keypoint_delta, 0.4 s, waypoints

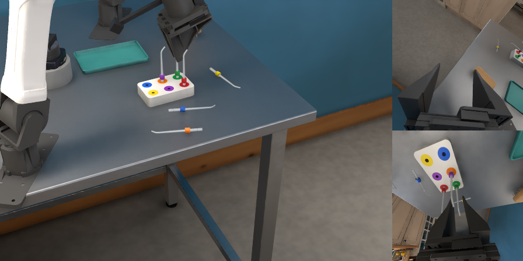R -43 563 1032, 31 94 12, -36 0 93, 22. L 20 521 1380, 62 60 -52, -61 -5 -79, 75. Camera 644, 0 60 80, 100 0 0

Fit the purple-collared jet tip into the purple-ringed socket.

R458444491519491498528490501 L500500500
